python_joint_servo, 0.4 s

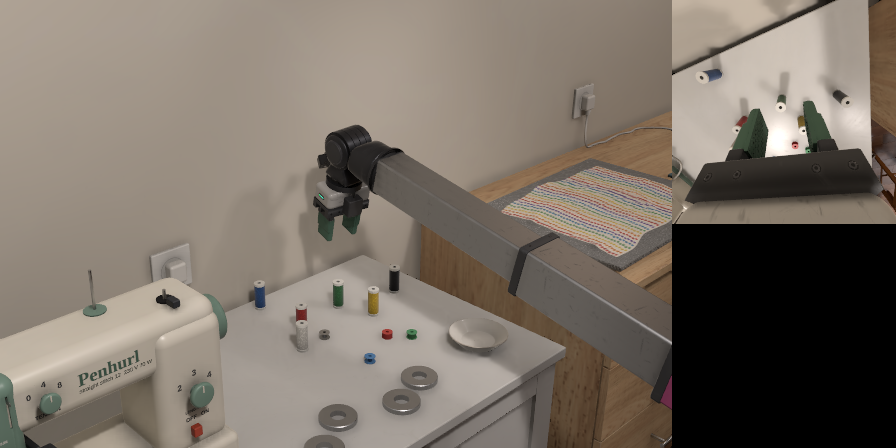R joints -45 102 249 306 -2 -89 9, 734 780 160, 18 13 -97, 58 -81 0, 46. Camera -904 706 899, 91 4 -41, 4 -100 -1
arm.servo_j([-0.782, 1.773, 0.249, 0.306, -0.036, -1.550, 0.156])
arm.gripper.move(0.046)

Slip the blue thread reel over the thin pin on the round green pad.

arm.servo_j([-0.868, 1.749, 0.267, 0.322, -0.038, -1.488, 0.130])
arm.gripper.move(0.042)
